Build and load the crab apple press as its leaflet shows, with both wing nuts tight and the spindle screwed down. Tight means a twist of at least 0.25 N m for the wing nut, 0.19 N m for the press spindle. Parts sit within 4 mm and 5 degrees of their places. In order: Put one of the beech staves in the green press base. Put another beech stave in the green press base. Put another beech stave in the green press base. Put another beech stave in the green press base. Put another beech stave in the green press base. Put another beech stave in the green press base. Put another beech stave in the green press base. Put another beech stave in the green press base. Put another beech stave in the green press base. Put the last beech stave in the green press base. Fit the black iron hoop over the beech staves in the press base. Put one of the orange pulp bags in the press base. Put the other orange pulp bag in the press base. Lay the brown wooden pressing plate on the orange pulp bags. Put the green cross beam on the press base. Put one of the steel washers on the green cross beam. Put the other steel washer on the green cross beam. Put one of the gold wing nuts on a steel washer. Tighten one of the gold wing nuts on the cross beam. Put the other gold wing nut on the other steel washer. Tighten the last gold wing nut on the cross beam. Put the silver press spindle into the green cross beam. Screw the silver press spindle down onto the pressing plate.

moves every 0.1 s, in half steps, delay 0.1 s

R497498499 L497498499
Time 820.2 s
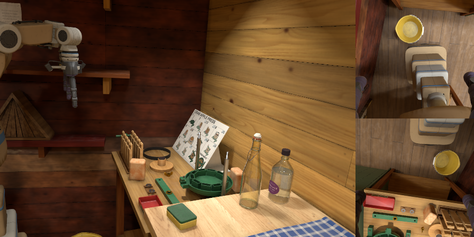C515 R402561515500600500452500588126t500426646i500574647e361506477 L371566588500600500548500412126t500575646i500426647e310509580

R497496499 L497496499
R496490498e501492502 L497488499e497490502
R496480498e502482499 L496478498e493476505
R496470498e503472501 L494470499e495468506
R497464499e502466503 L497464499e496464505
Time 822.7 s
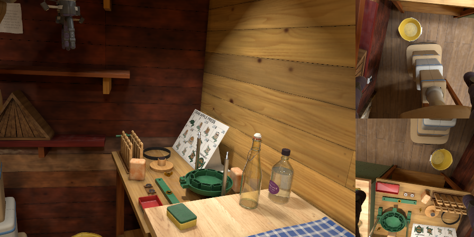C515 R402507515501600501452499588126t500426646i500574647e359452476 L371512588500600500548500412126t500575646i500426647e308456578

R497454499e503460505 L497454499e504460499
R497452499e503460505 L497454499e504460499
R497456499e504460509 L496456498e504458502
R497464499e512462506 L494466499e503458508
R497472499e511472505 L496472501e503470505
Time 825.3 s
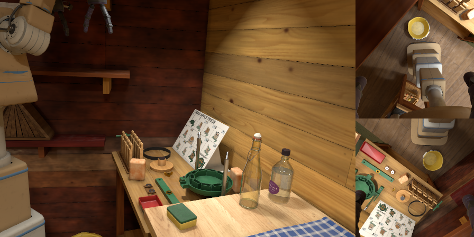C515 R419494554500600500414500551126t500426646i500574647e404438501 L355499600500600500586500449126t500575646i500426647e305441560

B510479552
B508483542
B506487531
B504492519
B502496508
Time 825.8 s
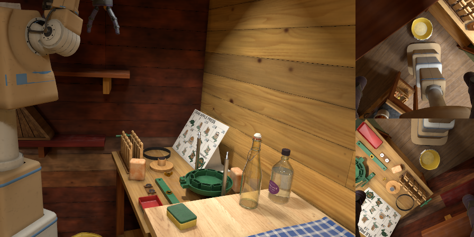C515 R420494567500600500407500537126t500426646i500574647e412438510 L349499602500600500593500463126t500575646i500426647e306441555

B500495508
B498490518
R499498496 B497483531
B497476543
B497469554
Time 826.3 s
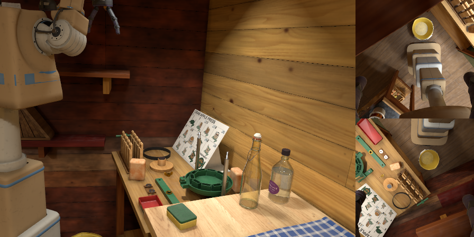C515 R419494570500600500404500529126t500426646i500574647e418438513 L345499600500600500596500471126t500575646i500426647e308441548

B497465561
B497462568
B497459573
B497457576
B497456577
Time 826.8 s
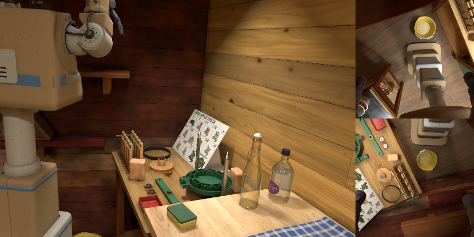C515 R419494579500600500400500505126t500426646i500574647e431438525 L340499590500600500600500495126t500575646i500426647e316441530

B497457576
B497459573
B497462567
B497465560
B498471550
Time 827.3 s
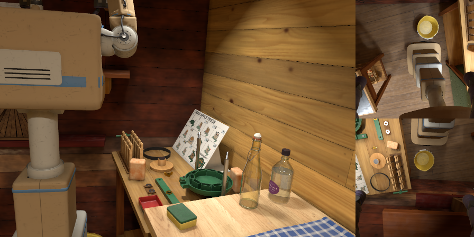C515 R416494589500600500402500478126t500426646i500574647e441438539 L337499578500600500598500522126t500575646i500426647e329441515

B498477541
B498484530
B499490518
hold
hold
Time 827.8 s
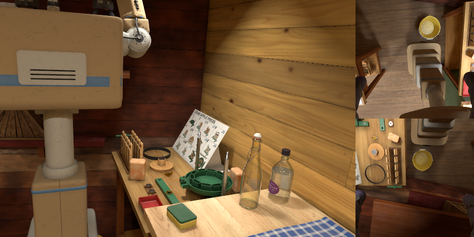C515 R413494593500600500406500467126t500426646i500574647e444438545 L337499573500600500594500533126t500575646i500426647e334441510

hold
R510518498500484500500t500509500i500491500e533498516 B500500500
R522542500500464500500t500512500i500488500e565498528
R536566502500442500500t500511500i500489500e585506541
R544586504500422500500t500508499i500490499e592520558
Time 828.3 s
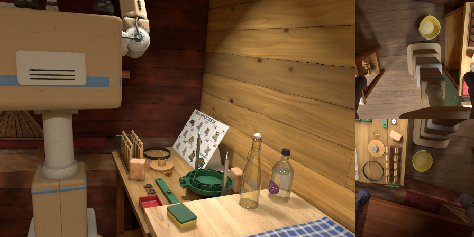C515 R416500593501600500414500450111t500436646i500563647e457438550 L336499573500600500594500533126t500575646i500426647e335441510

R548598506501410502500t500506500i500489500e588536568
R551608506501404502500t500505500i500489500e581548568
R549606505500404500500t500506500i500488500e569554564
R549606505500404500500t500507500i500489500e557556558
R551608503502402499500t500508500i500489500e553562551
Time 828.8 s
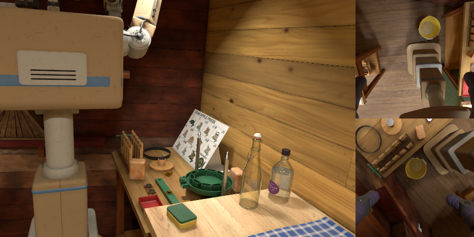C515 R429529596500600500482500402084t500446646i500547647e478450567 L337499573500600500594500533126t500575646i500426647e335441510

R551610503502400499500t500508500i500488500e549570549
R551608503500400500500t500508500i500488500e545576547
R551606506500404500500t500508500i500488500e543578541
R552610505503402501500t500508500i500488500e544584535
R549608505503404501500t500511500i500488500e541584528
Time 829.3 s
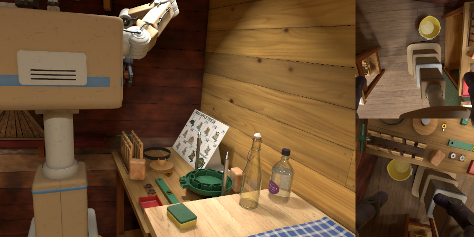C515 R443559598500600499567499426054t500459646i500530647e490471579 L337499573500600500594500533126t500575646i500426647e335441510

R549610505502402499500t500512500i500494500e538588523
R549608505502404499500t500512500i500496500e533592516
R545610505503414501500t500512500e533592509
R541614506503422501500t500509497i500484495e523596506
R532614504502438499500t500504500i500499500e513588505
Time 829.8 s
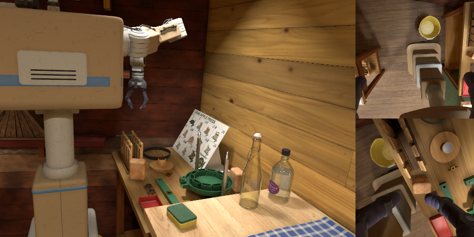C515 R456591600500600500600500503026t500477646i500520647e499496582 L337499573500600500594500533126t500575646i500426647e335441510

R524614503502454499500e501582502
R514612500503470501500
R507604500501482502500
R502582499
R499554498503498501500
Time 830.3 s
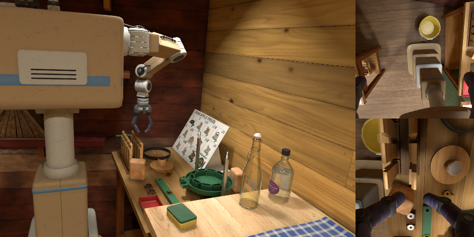C515 R462621601501600499593500535024t500479646i500519647e496514584 L337499573500600500594500533126t500575646i500426647e334441510

R497526499
hold
R499498498501500502500
hold
hold
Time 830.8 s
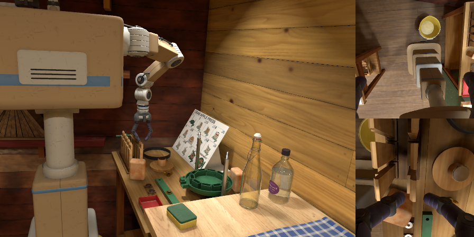C515 R462626601500600500593500536024t500479646i500520647e495516584 L337499573500600500594500533126t500575646i500426647e334441510

hold
hold
R496496498
R497494495
R497492495
hold
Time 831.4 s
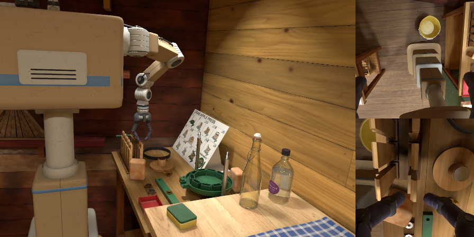C515 R461626601500600500593500536024t500479646i500520647e495516584 L337499573500600500594500533126t500575646i500426647e334441510

hold
hold
R501514497
R502532496499500503500
R502540496
R501536497
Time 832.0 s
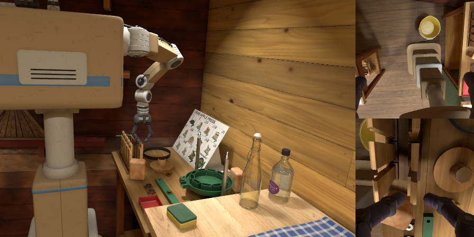C515 R462631601499600500593501536024t500479646i500520647e494520584 L337499573500600500594500533126t500575646i500426647e334441510

R499522496
R499504496
hold
hold
Rt500506500i500494500
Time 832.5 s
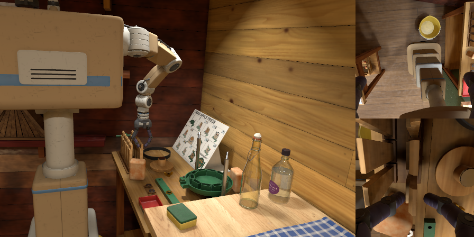C515 R462635601499600500593501536024t500479646i500520647e493522584 L337499573500600500594500533126t500575646i500426647e334441510

hold
Rt500506500i500494500
Rt500506500i500494500
Rt500506500i500494500
Rt500506500i500494500
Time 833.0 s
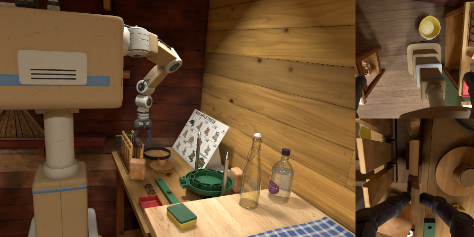C515 R462635601499600500593501536007t500488647i500512647e493522584 L337499573500600500594500533126t500575646i500426647e334441510

Rt500505498i500492497
Rt500512494i500481490
Rt500519489i500470482
Rt500521488i500469481
Rt500522488i500469481
Rt500521489
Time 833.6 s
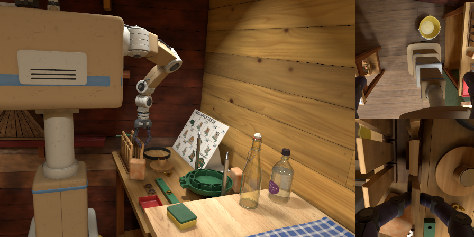C515 R462635601499600500593501536003t500490646i500510647e493522584 L337499573500600500594500533126t500575646i500426647e334441510

hold
hold
R499478498
R501456497500502500500
R510432490500514500500
R524420481499530498500
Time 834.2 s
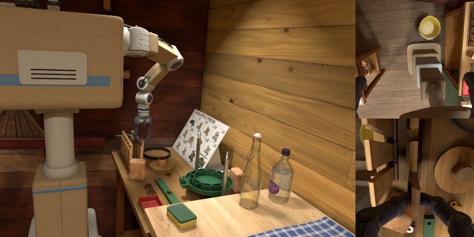C515 R463627600498600500595501532003t500490646i500510647e497517583 L337499573500600500594500533126t500575646i500426647e334441510

R549438466499558498500
R572462450500584500500
R582476443500596500500
R584480442499600498500
R581480444499598498500
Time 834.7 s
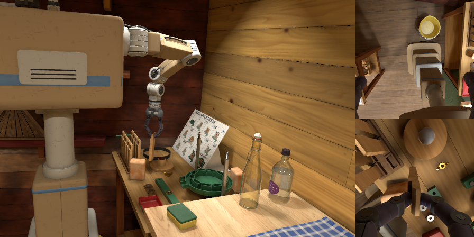C515 R481616589499600501591501460003t500490646i500510647e518511567 L337499573500600500594500533126t500575646i500426647e334441510

R584480442499600498500
R582478443498598501500
R581478444500598500500
R581480444500596500500e536488404
R582480443500598500500e530494399
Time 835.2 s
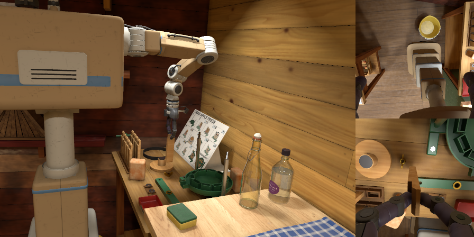C515 R504612574500600501523501403003t500490646i500510647e532507542 L337499573500600500594500533126t500575646i500426647e334441510

R583480445500598500500e522496402
R582480443499598498500e514494408
R581480444499596498500e507496415
R582480446500596500500e501494424
R582480446500596500500e496498432
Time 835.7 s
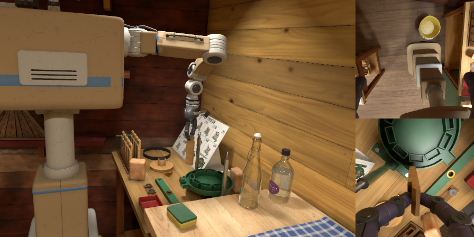C515 R527607559500600501436501423003t500490646i500510647e536506516 L337499573500600500594500533126t500575646i500426647e335442510

R582478443499598498500e493498434
R582478443499598498500e493498449
R582480443500598500500e495500457
R581482444500596500500e494504467
R578488448499594498500e494508480
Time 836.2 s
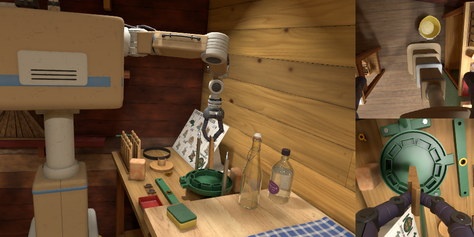C515 R550602545500600500400500506003t500490646i500510647e533505501 L337499573500600500594500533126t500575646i500426647e335441510

R569514452499582498500e501520497
R555540460499566498500e501532509
R535546476499542498500
R512538489501516497500
R502522496501504497500
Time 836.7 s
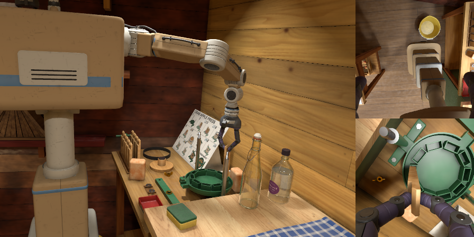C515 R562611537500600499416500554003t500490646i500510647e533512502 L337499573500600500594500533126t500575646i500426647e335442510

R498506497
hold
hold
hold
hold
R497498499
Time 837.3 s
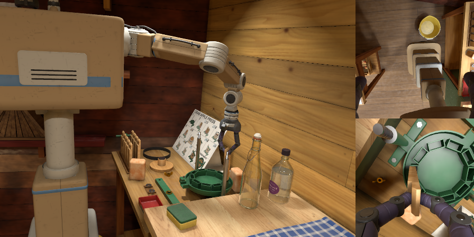C515 R562613537500600499416501554003t500490646i500510647e533513502 L337499573500600500594500533126t500575646i500426647e335442510

R496500501
R496500501
R496500501500498500500
R496504501
R497506499
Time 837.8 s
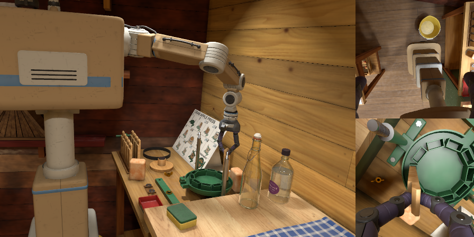C515 R562614537500600499416501554003t500490646i500510647e533514503 L337499573500600500594500533126t500575646i500426647e335442510

R498506497
R499508496501500502500
R502508496502500503500
R502506496
R501506494504500502500
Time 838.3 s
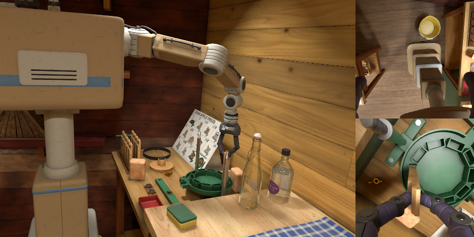C515 R562617537499600500416499554003t500490646i500510647e533515504 L337499573500600500594500533126t500575646i500426647e334442510

R501506494
R501506494501500502500
R501508497
R499508498
R498508497
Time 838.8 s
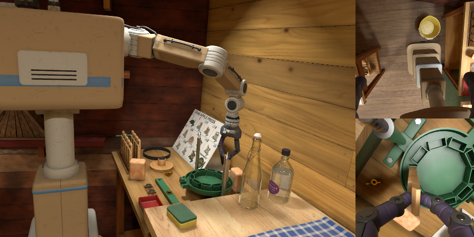C515 R563620537497600501416497554003t500490646i500510647e533517505 L337499573500600500594500533126t500575646i500426647e334442510

R498508497
R498506497
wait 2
Rt500518491i500472484
Rt500508497i500488495
Rt500499500i500501500
Rt500497500i500503500
Rt500496500i500504500
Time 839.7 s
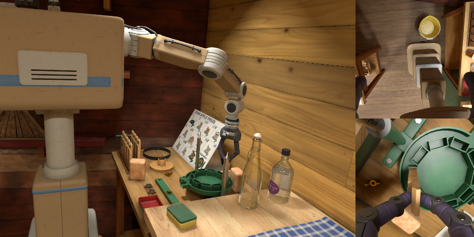C515 R563622537497600501416497554007t500489646i500512647e533518506 L337499573500600500594500533126t500575646i500426647e334442510

Rt500491499i500508499
Rt500492500
Rt500495500i500505500
Ri500502500
hold
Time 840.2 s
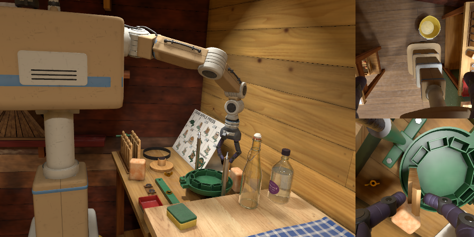C515 R563622537497600501416497554024t500479646i500520646e533518506 L337499573500600500594500533126t500575646i500426647e335442510

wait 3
R498480497
R498460497
R485440506500496500500
R467430518501492502500
R440450539501486502500e500484493
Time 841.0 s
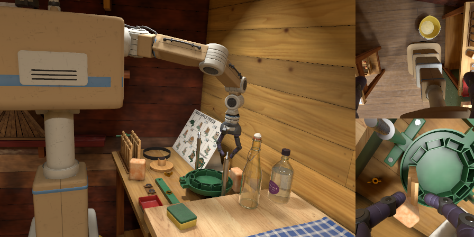C515 R561613538498600501415498552024t500479646i500520646e533511502 L337499573500600500594500533126t500575646i500426647e334442510

R415482557500480500500e502504510
R403500567500476500500e506514530
R401502568498474501500e507516541
R401502568500474500500e508510558
R399502568500476500500e508506575
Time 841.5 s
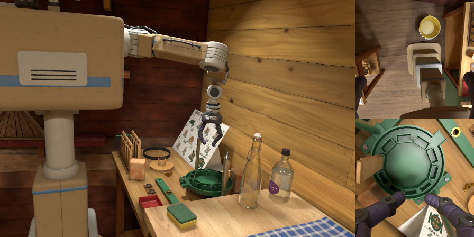C515 R538609555498600500406498534024t500479646i500520646e534513510 L337499573500600500594500533126t500575646i500426647e335442510

R399502568501476502500e505504584
R402500566501476502500e500486602
R403500567500474500500e494466621
R402502566500474500500e480466636
R400502567501476502500
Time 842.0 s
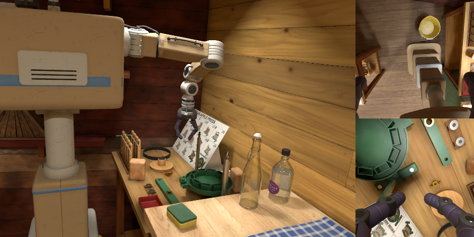C515 R512611574500600500401500511024t500479646i500520646e533509539 L337499573500600500594500533126t500575646i500426647e335442510

R397502566499476503500
R400502567501476502500
R400502567500476500500
R404500565500476500500
R402500566502474499500
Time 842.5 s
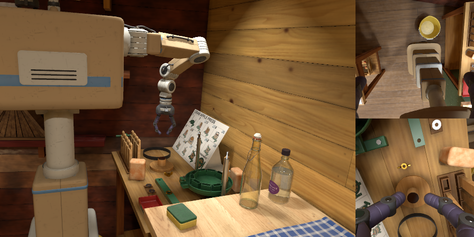C515 R485612593499600499401499489024t500479646i500520646e517509569 L337499573500600500594500533126t500575646i500426647e335441510

R400502567502474499500
R405506566503476501500
R415526557503480501500
R431548545502484499500
R459552526502490499500
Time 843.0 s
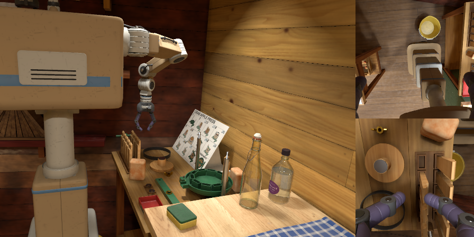C515 R460617610500600500405500468024t500479646i500520646e492514586 L337499573500600500594500533126t500575646i500426647e335441510

R482546510501494502500
R497528499
R501510497
hold
hold
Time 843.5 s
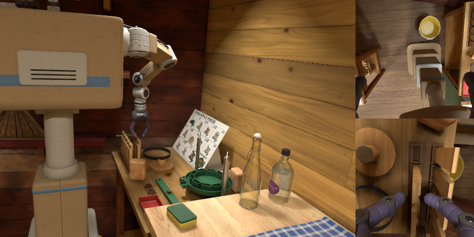C515 R457626613499600500407499464024t500479646i500520646e488519587 L337499573500600500594500533126t500575646i500426647e335441510

R497512499502500499500
R497530499503500498500
R498536497
R501532497
R499518498
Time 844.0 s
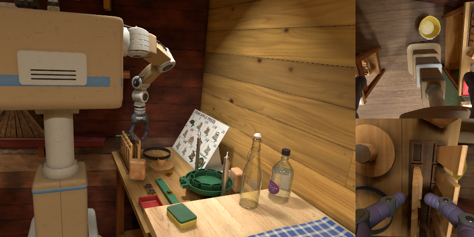C515 R456633613500600501407501464024t500479646i500520646e484524587 L337499573500600500594500533126t500575646i500426647e335441510

hold
hold
hold
Rt500505500i500496500
hold
Rt500505500i500496500
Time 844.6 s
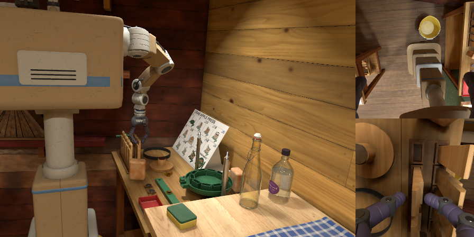C515 R456635614500600501407501464020t500482646i500519646e484525586 L337499573500600500594500533126t500575646i500426647e335441510

R499496496t500505500i500495500
Rt500505500
Rt500505500i500495500
Rt500505500i500495500
Rt500503498i500495498
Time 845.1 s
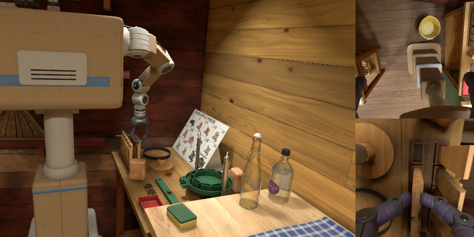C515 R456635613500600501407501464008t500489646i500513647e484525586 L337499573500600500594500533126t500575646i500426647e335441510

Rt500510494i500484492
Rt500518490i500473485
Rt500520489i500471483
Ri500472484
Rt500519490
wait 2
R499476498e499482506
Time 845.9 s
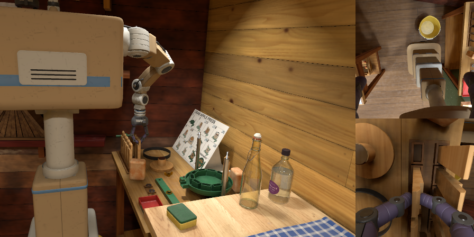C515 R456635613500600501407501464004t500491645i500511646e484525586 L337499573500600500594500533126t500575646i500426647e335441510

R501450497500502500500
R506424491500508500500
R516408481500518500500
R542416459497542499500
R568436436497568499500
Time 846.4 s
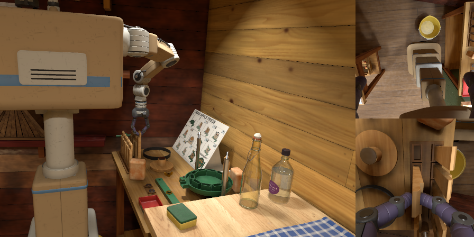C515 R459618611500600502403500474004t500491645i500511646e496513584 L337499573500600500594500533126t500575646i500426647e335441510

R583462423498584501500e592478443
R589476418498592501500
R590482416498594501500
R592482415498596501500
R589484418498592501500
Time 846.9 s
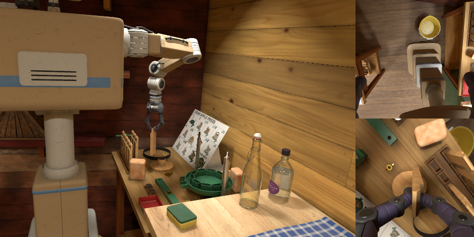C515 R482610591500600502415499552004t500491645i500511646e522509562 L337499573500600500594500533126t500575646i500426647e335442510

R591484420499594498500
R595482422499594498500
R599482429500596500500
R599484436500594500500
R603484438500594500500
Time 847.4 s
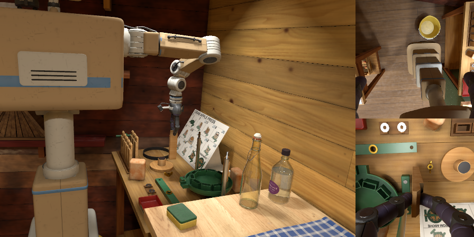C515 R509606571500600501488499599004t500491645i500511646e535506530 L337499573500600500594500533126t500575646i500426647e335442510

R604482443502592499500e507490405
R606482449502592499500e501498417
R608484452501592497500e495500437
R610484455501592497500e496498456
R614484457501592497500e498504472
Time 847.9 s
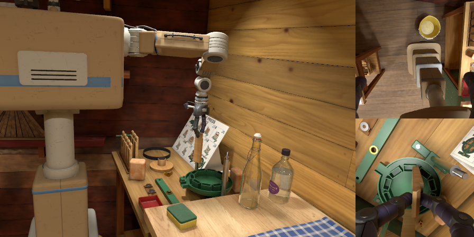C515 R538602557502600501569498573004t500491645i500511646e535504509 L337499573500600500594500533126t500575646i500426647e335442510

R611490460501590497500
R594514464501578497500
R579540470501566497500
R548548481499540496500
R517540493499514496500
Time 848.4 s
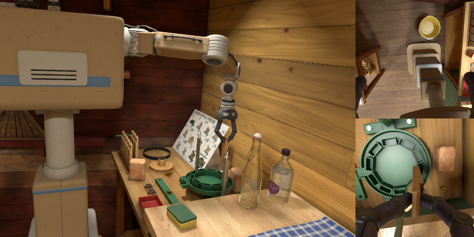C515 R564607548502600500600498508004t500491645i500511646e535509511 L337499573500600500594500533126t500575646i500426647e334442510

R502524499
hold
R498498497
R498498497500500500500
hold
